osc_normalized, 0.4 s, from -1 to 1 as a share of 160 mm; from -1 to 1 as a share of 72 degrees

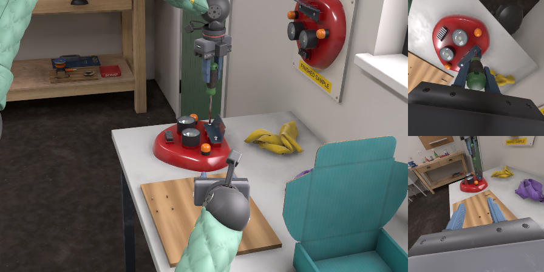R 669 208 964, -16 95 -26, 99 16 -1, 50. L 598 717 997, 0 1 -100, 64 77 1, 33. Camera 741 -808 1608, -9 88 -47, 99 12 4

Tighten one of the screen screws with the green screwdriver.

[-0.001, 0.002, 0.000, 0.000, 0.000, 0.000, 0.09, 0.001, -0.001, -0.007, -0.004, 0.000, -0.074, 1.00]
